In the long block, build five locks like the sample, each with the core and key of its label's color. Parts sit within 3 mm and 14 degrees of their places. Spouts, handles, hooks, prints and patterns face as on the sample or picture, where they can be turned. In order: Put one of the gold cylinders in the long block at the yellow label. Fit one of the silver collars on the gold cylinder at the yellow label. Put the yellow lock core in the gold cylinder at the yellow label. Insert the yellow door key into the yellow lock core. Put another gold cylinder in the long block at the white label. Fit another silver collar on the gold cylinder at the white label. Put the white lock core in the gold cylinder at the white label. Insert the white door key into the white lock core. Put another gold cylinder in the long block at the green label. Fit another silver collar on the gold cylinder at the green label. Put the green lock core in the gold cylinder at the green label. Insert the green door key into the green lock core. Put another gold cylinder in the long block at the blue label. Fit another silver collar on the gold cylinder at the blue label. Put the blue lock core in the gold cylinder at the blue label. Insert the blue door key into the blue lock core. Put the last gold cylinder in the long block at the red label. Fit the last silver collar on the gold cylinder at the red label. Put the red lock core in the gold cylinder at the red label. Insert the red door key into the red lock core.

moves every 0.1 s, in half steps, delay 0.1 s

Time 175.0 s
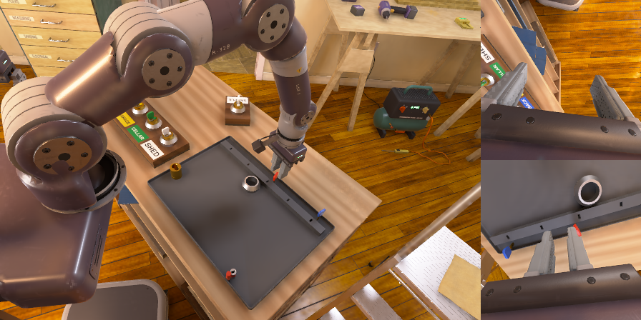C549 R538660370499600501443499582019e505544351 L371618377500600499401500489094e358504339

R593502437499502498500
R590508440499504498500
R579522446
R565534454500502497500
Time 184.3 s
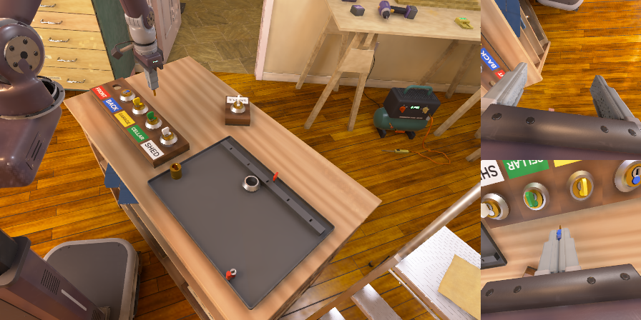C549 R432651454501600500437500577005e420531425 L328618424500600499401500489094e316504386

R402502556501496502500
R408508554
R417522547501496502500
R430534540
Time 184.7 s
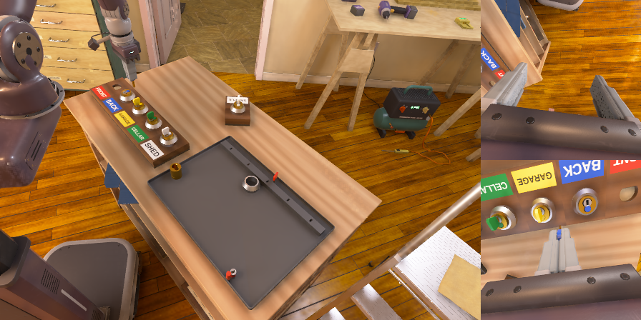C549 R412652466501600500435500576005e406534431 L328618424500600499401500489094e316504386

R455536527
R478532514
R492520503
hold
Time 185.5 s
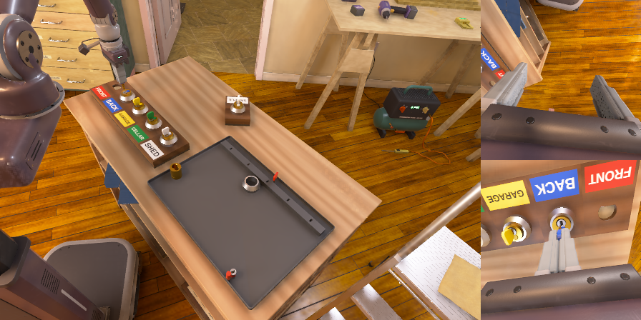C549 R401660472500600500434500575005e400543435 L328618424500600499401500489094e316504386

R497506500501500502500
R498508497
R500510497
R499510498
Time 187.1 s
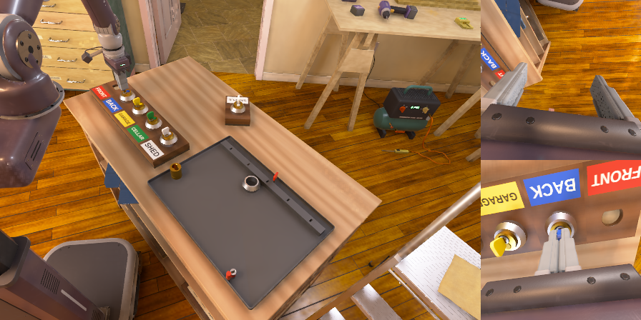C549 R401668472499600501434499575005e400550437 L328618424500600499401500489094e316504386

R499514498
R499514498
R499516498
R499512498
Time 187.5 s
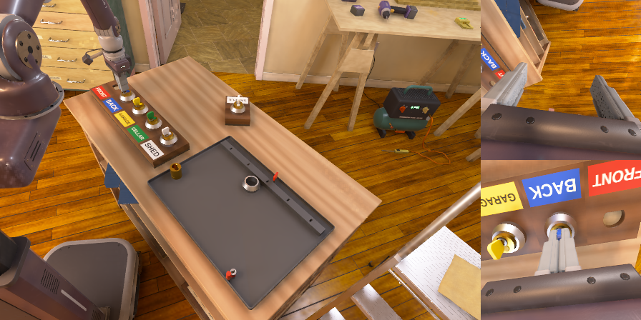C549 R401669472499600501434499575005e400552437 L328618424500600499401500489094e316504386

R500508500
R499502498
R499500498
hold
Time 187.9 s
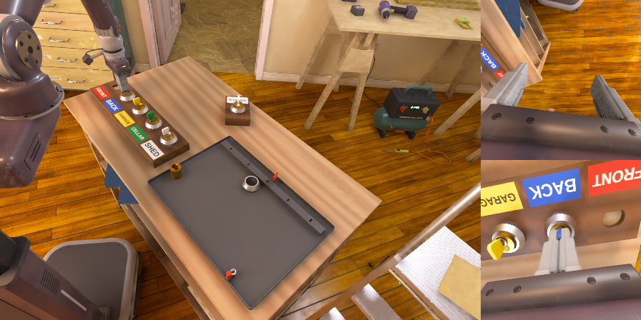C549 R401669472499600500434499575005e400551437 L328618424500600499401500489094e316504386

R499500498501500502500
hold
hold
R499500498500500500511
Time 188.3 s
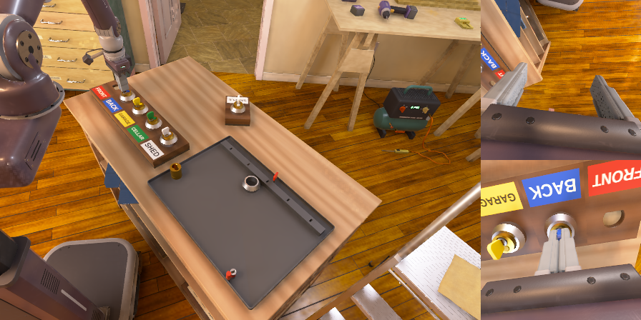C549 R401669472499600501434499575005e400551437 L328618424500600499401500489094e316504386

hold
hold
hold
hold
hold
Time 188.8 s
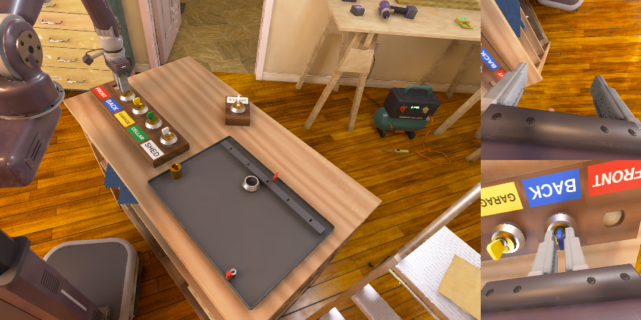C549 R401670472499600501434499575016e400551437 L328618424500600499401500489094e316504386

hold
R500488497
R500476497
R507462487500504500503
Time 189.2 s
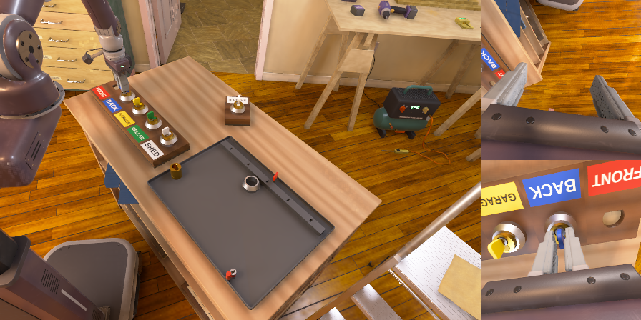C549 R401668472499600501434499575016e400551437 L328618424500600499401500489094e316504386

R520454467500510500506
R537460443500516500500
R551478422500520500503
R559490410499524498500
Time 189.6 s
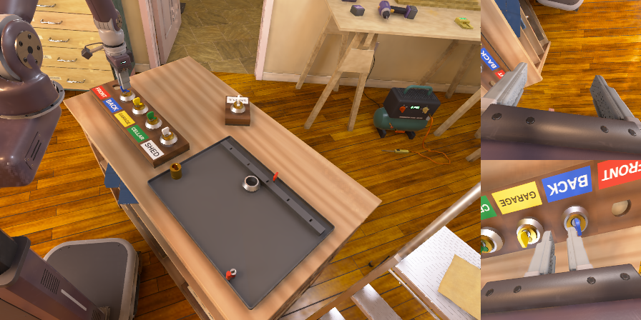C549 R407660464499600501440498580025e403541434 L328618424500600499401500489094e316504386

R563496408499524498504
R561498406497524500500
R561498406497524500504
R561498406499526498500
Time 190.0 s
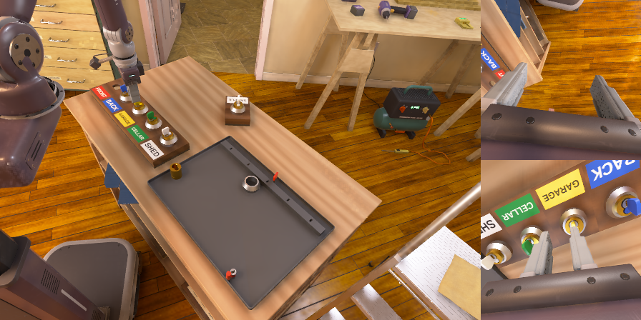C549 R419660445499600501455499589033e413535428 L328618424500600499401500489094e316504386

R561500406500526500503
R560500405500524500500
R560500405500524500504
R560500402500526500500
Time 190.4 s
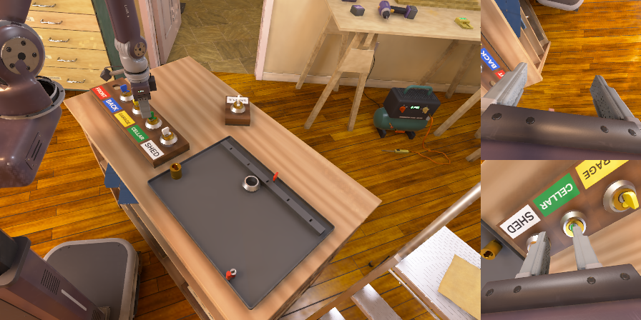C549 R433659426499600501472499596040e426533418 L329618424500600499401500489094e316504386

R559502403500524500503
R560502402499524498500
R559504403499524498503
R555510408499524498500
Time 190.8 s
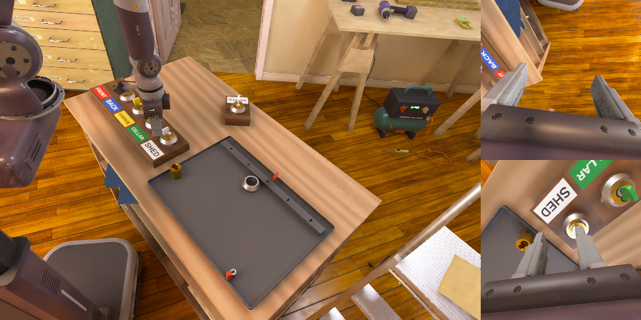C549 R446660407499600501490499599046e436534400 L328618424500600499401500489094e316504386

R550518415499522498500
R543532426499520498500
R534548440499516498500
R521552458499510498500
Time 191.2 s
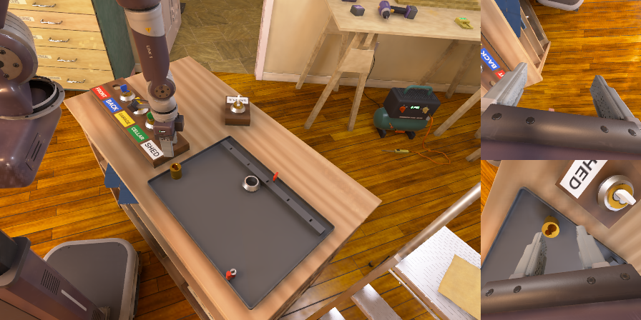C549 R457664391500600501505499600046e444537387 L329618424500600499401500489094e316504386

R508542478499504498503
R501526492
hold
R496502498
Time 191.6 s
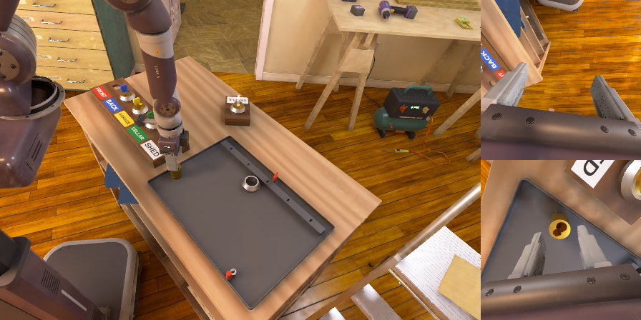C549 R459672388500600500508500600049e449545384 L329618424500600499401500489094e315504386

R496500498
hold
hold
R499500498
R499508498
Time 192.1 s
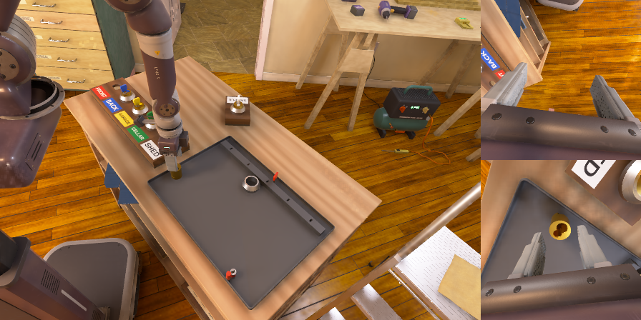C549 R459672387500600500508500600049e450546384 L329618424500600499401500489094e316504386

R498518497
R498528497
R499536498
R499532498
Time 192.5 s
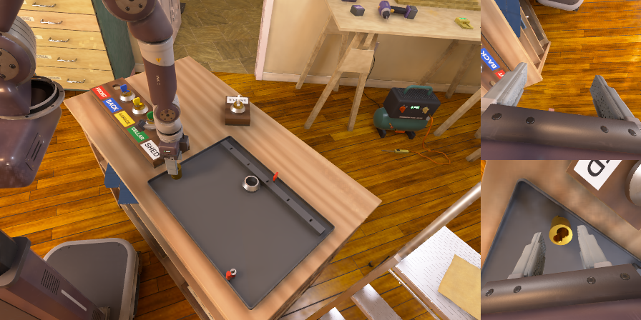C549 R459677387500600500508500600049e450550384 L329618424500600499401500489094e316504386

R499524498
R499510498
hold
R499498498
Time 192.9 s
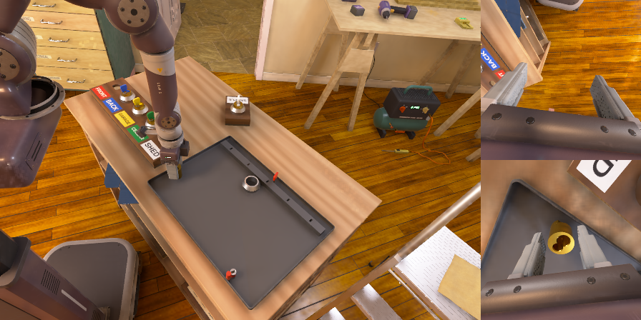C549 R459682387500600500508500600049e450555384 L329618424500600499401500489094e316504386

R500498500500500500474
hold
hold
hold
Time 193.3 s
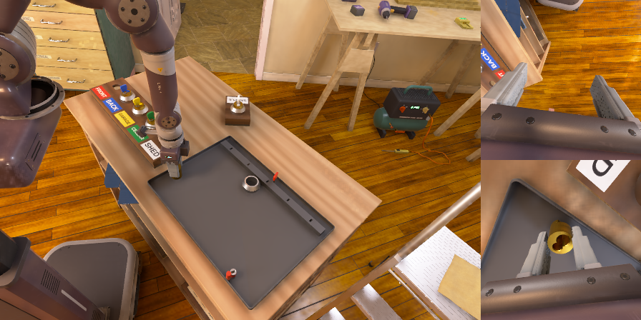C549 R459682387500600500508500600034e450555384 L329618424500600499401500489094e316504386

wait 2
R499484498
R497464500
R495432504
R490408510500496500500e496412511 Le499500498
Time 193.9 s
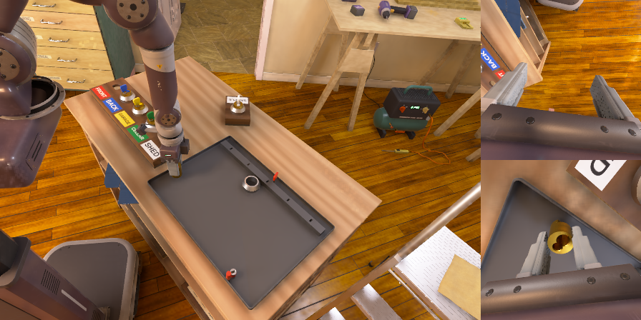C549 R459679387500600500508500600034e450552384 L329618424500600499401500489094e316504386

R477400528500486500500
R464410548500478500500
R452430568498470501500
R444452582500464503500
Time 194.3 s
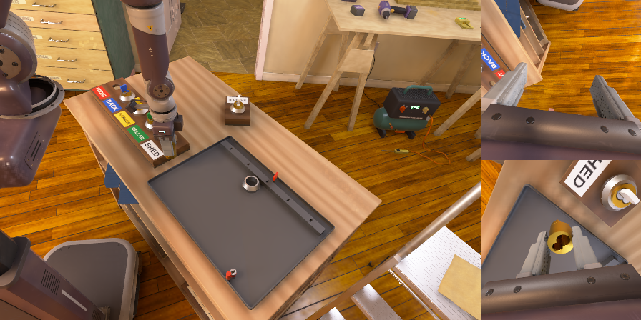C549 R454660393501600500499500600034e446533388 L328618424500600499401500489094e315504386

R439474588498460501500
R438488589500460500500
R435494589500458500500
R435496589501458502500
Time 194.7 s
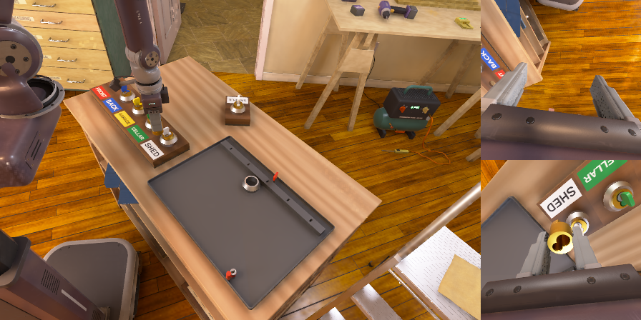C549 R443654411500600500472500596034e434528402 L329618424500600499401500489094e316504386

R437496588503460500500
R435498589503460500500
R434498587501460502500
R437496588501460502500
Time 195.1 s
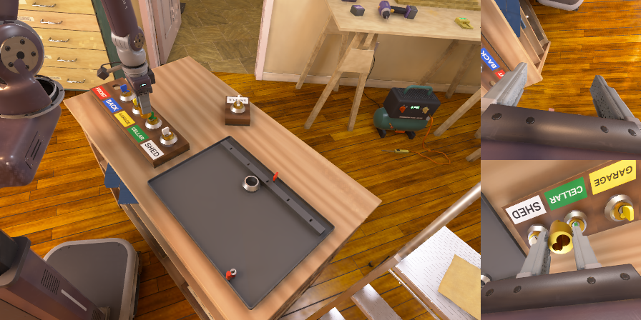C549 R430654429500600500446500584035e421529413 L329618424500600499401500489094e316504386

R437496588501460502500
R435496589500460500500
R435496589500460500500
R435496589503458500500
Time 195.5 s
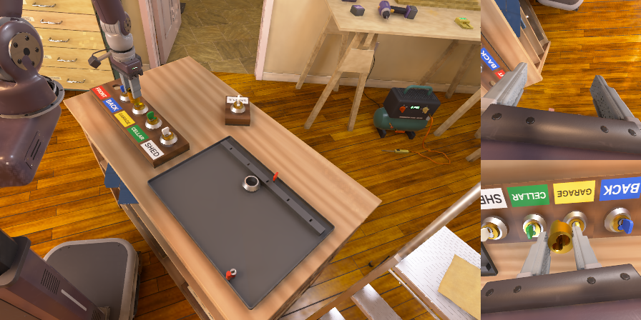C549 R417654447500600499424501565035e410532421 L328618424500600499401500489094e316504385

R435498589501458502500
R435498589501460502500
R437498588501460502500
R438498586503460500500
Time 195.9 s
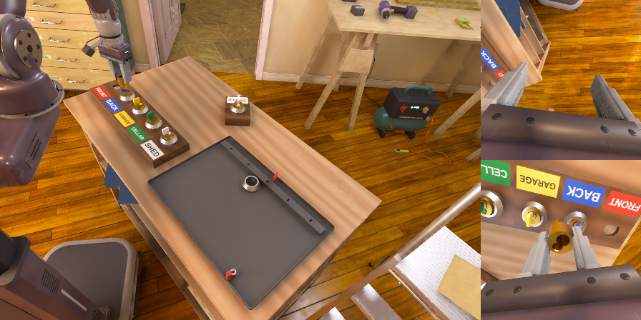C549 R404654466500600499409501541035e401538428 L328618424500600499401500489094e316504385

R438506584503462500500
R444518577503464500500
R452536565501470502500
R463550550501476502500
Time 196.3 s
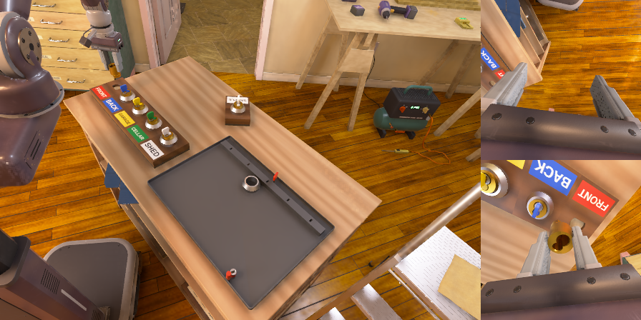C549 R392656484500600499401501514035e394549434 L328618424500600499401500489094e316504385

R477550528503486500500
R490538513503494500500
R497520502
hold
